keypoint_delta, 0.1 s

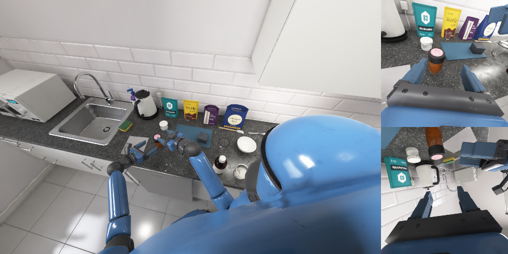R -151 592 430, -72 35 60, -64 0 -77, 61. L -259 693 422, 50 34 80, 85 -1 -53, 84. Base. Head -29 50. Camera 826, 0 77 64, 100 0 0

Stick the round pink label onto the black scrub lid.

R510495488519500522482500478 L500500500 B500500500
